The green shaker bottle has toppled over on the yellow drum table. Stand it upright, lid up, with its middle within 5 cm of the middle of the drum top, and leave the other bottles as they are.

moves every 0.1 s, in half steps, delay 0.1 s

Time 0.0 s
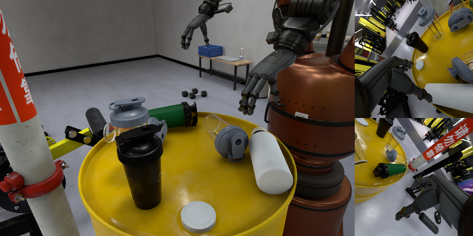C524 R517527483500600499412499453081t513490603i518589604m503590605r489590602e593432517 L542545368500600500589500546080t513510603i518411604m503411605r489410602e614446403

hold
Rt500499500i500502500
Rt500493497i500508496m500505498r500502499
Rt499487493i500512493m500512493r500508496
Rt500482488i500518488m500514491r500512493
Rt499486489i500517487m500513490r500518487
Rt501491493m500510492r500513490
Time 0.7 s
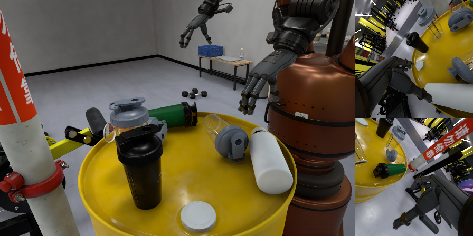C524 R517527483500600499411499453081t512476596i518601598m503602598r489599597e593432517 L542545368500600500589500546080t513510603i518411604m503411605r489410602e614446403

Rm500507494r500509493
Rt501497497r500504497
Rt500500499i500499501m500500501r500499500
R497502494499496501500t500504503i500495504m500496504r500494504
R491508486500490503500m500495504r500495504
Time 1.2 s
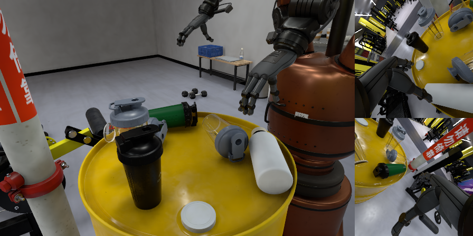C524 R517527482499600499412499453081t513469590i518609590m503610592r489610589e593432517 L542545368500600500589500546080t513510603i518411604m503411605r489410602e614446403

R485510481499488504500t500504503i500494504m500494504r500496504
R486510479497484506500t500503502i500495504m500495503r500496503
R488510481497482506500
R488510481497482506500t500501501i500500501m500501500 L501498501
R485512478497482506500t500504502i500497501m500498501r500499501
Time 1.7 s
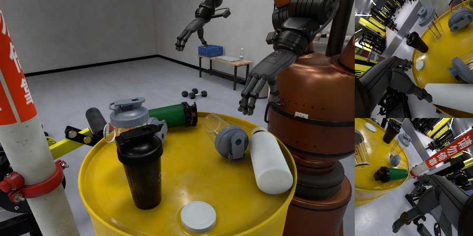C524 R513530477495600498419495441081t513474594i518602596m503602597r489603594e587435521 L542545368500600500589500546080t513510603i518411604m503411605r489410602e614446403

R482512478497482506500t499500500i500499500m500499501
R482512475498478509500t500503502i500497502e464522518
R476516470496474510500t500510506i500493504m500497501
R472522463496470510500t501520509i500487505m500493502
R467526462496468513500t500501500i500501499m500499500
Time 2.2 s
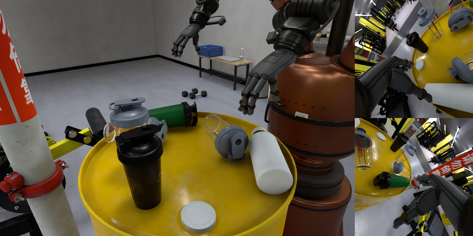C524 R507534470488599494434488426081t513481599i518597599m503600598r489602595e576441526 L542545368500600500589500546080t513510603i518411604m503411605r489410602e614446403

R467526462496468513500t500493496i500507496m500503499
R469528463495468512500
R470532462495468512500
R472534463496468513500
R473536464496468513500
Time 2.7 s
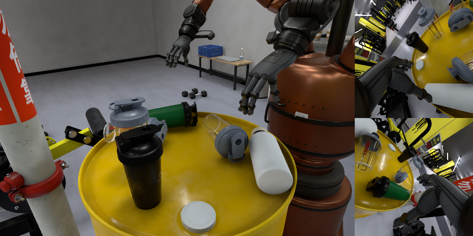C524 R498543459480597486461479410081t513478597i518601597m503601598r489602595e561455530 L542545368500600500589500546080t513510603i518411604m503411605r489410602e614446403

R473538464498468511500
R475540466498468511500
R477540468496468510500
R480540471496468510500
R485538472496472510500
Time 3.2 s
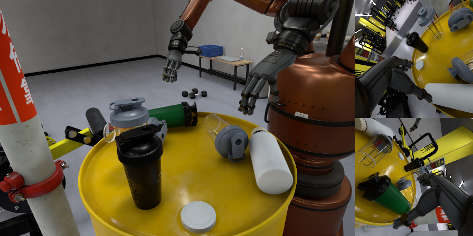C524 R491553450476594476493474404081t513478596i518601597m503601598r489602595e548470527 L542545368500600500589500546080t513510603i518411604m503411605r489410602e614446403

R489534476496478510500
R492530479499486507500
R495526485500492503500
R497514492
hold
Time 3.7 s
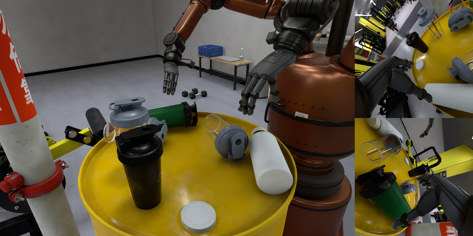C524 R488562444474592471509473404081t513478596i518601597m503601598r489602595e542482523 L542545368500600500589500546080t513510603i518411604m503411605r489410602e614446403

hold
hold
hold
R501516496
R501536490
R502558486
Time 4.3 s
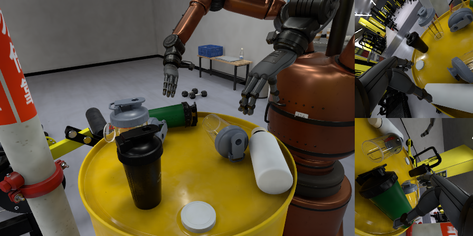C524 R488564443475592471509473404081t513478596i518601597m503601598r489602595e541483522 L542545368500600500589500546080t513510603i518411604m503411605r489410602e614446403

R503572481
R504564484499502501500
R504548487t500502501i500496503m500496503r500495503
R504532490t500505503i500492506
R504522493i500497503m500495503r500495503
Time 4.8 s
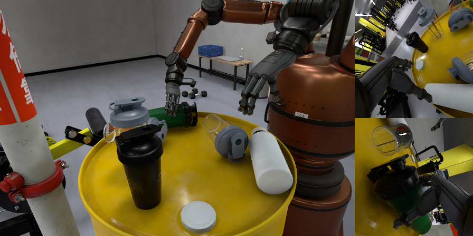C524 R489580439474592471508472404081t513479597i518599598m503600599r490600596e537497521 L542545368500600500589500546080t513510603i518411604m503411605r489410602e614446403

R501510496i500495503m500495503r500496503
R500504500m500496503r500496503
Rt500501501m500497502r500497502
Rt500498500i500494503m500495503r500494503
Rt500496498m500494502r500494502
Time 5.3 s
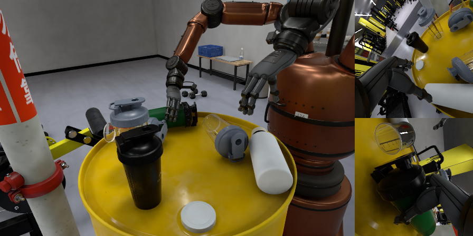C524 R489583439474592471508472404081t513483600i517593602m503594603r490594600e537500520 L542545368500600500589500546080t513510603i518411604m503411605r489410602e614446403

Ri500494502r500494501
Ri500499500m500495500r500495500
Rm500495500r500495500
Ri500503499m500495500r500495500
Ri500503499m500494500r500495500
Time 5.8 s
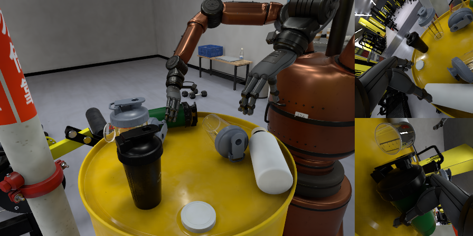C524 R489583439474592471508472404081t513479598i517589604m503585605r490584602e537500520 L542545368500600500589500546080t513510603i518411604m503411605r489410602e614446403

Rt500499499m500494500r500495500
Rt500497498m500495500r500495500
Rt500497497m500499500r500499500
Rt500506502i500494502m500498500r500501500
Rt500519508i500486504m500494500
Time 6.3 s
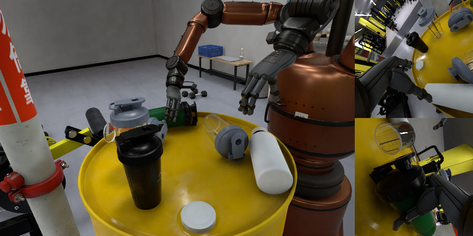C524 R489582439474592471508472404081t513476595i517591603m503580605r490580602e537500520 L542545368500600500589500546080t513510603i518411604m503411605r489410602e614446403

Rt501531510i500479504m500489500
Ri500482502m500487499r500493501
Rt501525505i500483502m500484498r500490501
Rt501524503i500484502m500483498
Rt501529504i500478500m500474496r500492500
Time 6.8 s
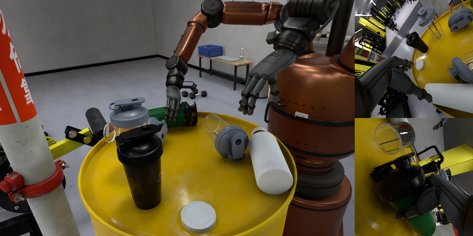C524 R489582439474592471508472404077t514490603i517580606m503579605r489579602e537500520 L542545368500600500589500546080t513510603i518411604m503411605r489410602e614446403

Rt499534503i500475499
hold
R503500500t496535503m501477496r501492500
R501484501
R500462500t496535503i500480499r501492500
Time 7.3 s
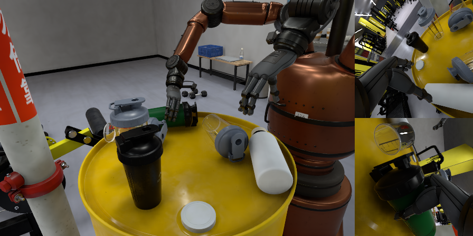C524 R489582439474592471508472404076t515488602i517577606m503575606r489575602e537500520 L542545368500600500589500546080t513510603i518411604m503411605r489410602e614446403

R499434499497502494500
R501416499495506487500t495535503
R503414494492512479500
R504416487489516474500t494534503
R509422476486516471500
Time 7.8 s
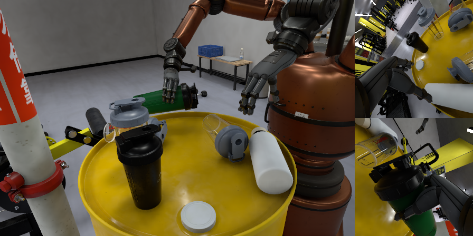C524 R489563438483593468498467406076t514488602i517576606m503575606r490575603e540487520 L542545368500600500589500546080t513510603i518411604m503411605r489410602e614446403

R513428468486516468500
R517434461486518468500t495532503
R518440454486518471500e510468477
R519446450486516471500e507476474
R519450447486516468500
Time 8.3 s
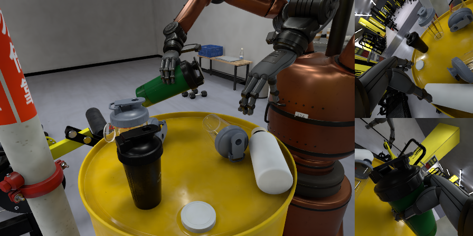C524 R494545427503590456473459413076t513488602i517576606m503576606r490576603e543476516 L542545368500600500589500546080t513510603i518411604m503411605r489410602e614446403

R519456444486518468500
R516462441486518471500
R515468443486516471500
R510474444487518469500
R509480446486518468500
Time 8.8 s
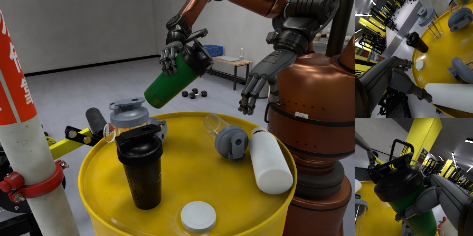C524 R499534411521579443447460425076t513488602i517576606m503576606r490576603e543474510 L542545368500600500589500546080t513510603i518411604m503411605r489410602e614446403

R505486450485518469500
R501494455486518471500
R501500457486516471500
R501506463486516471500
R497512470486518471500t497532503m501477496
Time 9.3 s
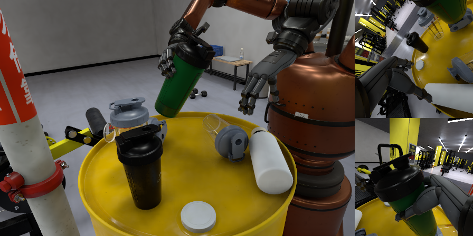C524 R500532397532563429426470440075t512488602i517576606m503576606r490576603e541480504 L542545368500600500589500546080t513510603i518411604m503411605r489410602e614446403

R496520478486518468500
R498526485486516471500
R501526490488514475500e484570518
R501526496491512478500e488574525
R501526499491512481500e494556516 Le501500499
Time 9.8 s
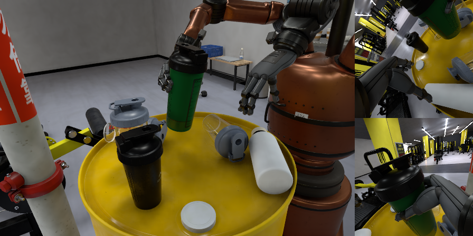C524 R500537392535544417412486455076t513488602i517576606m503576606r490576603e536496506 L541545368500600500589500546080t513510603i518411604m503411605r489410602e614446403

R501540501489512479500e497528497
R501552501489512479500e498518485
R500556500492510485500e500524489
R500554500e500534494
R500540503500502497500e498530496
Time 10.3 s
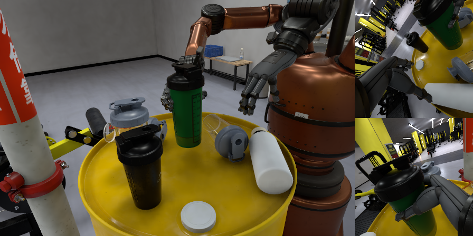C524 R500549392533532411407497464076t513488602i517577606m503576606r490576603e535506506 L542545368500600500589500546080t513510603i518411604m503411605r489410602e614446403

R501528501e500524497
R500512500t498533503m501478496e500510497
R500502500e500504500
Re500500500
hold
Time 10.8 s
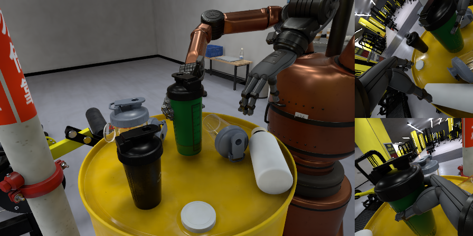C524 R500555392533531411406499465076t513488602i517577606m503576606r490576603e535511506 L542545368500600500589500546080t513510603i518411604m503411605r489410602e614446403

hold
R501504501
R501508501
R500510500
R500510500
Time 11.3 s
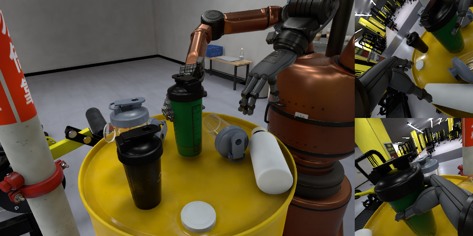C524 R500556392533531411406499465076t513488602i517577606m503576606r490576603e535512506 L542545368500600500589500546080t513510603i518411604m503411605r489410602e614446403

R500510500
R501510501499500501500
R501508501
R500508500r500493500
R500508500
